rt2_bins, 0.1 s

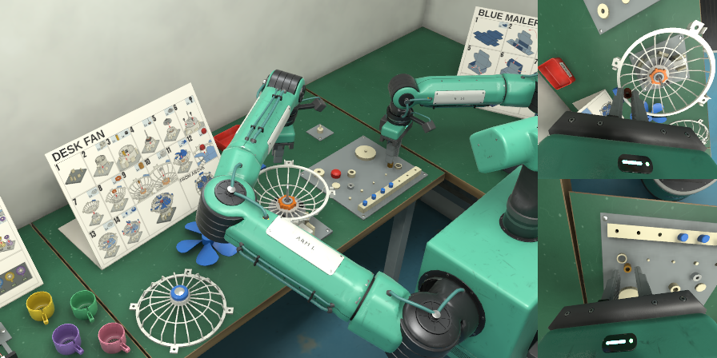R 550 -327 45, 0 1 -100, -23 97 1, 27. L 649 26 179, 12 -4 -99, -81 57 -12, 15. Base. Camera -218 899 1168, 54 -53 -65, -69 -72 1

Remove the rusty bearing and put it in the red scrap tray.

0 128 128 127 128 128 128 192 144 123 125 129 119 109 254 128 128 128
